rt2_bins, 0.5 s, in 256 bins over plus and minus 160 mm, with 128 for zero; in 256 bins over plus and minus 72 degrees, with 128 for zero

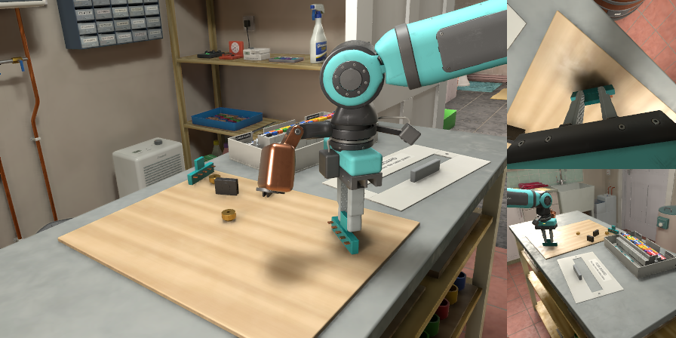R 573 274 47, 0 0 -100, -82 57 0, 26. Base. Camera 235 829 377, 65 -67 -35, -73 -68 -6

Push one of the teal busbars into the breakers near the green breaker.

0 138 121 184 128 128 123 255 128 128 128
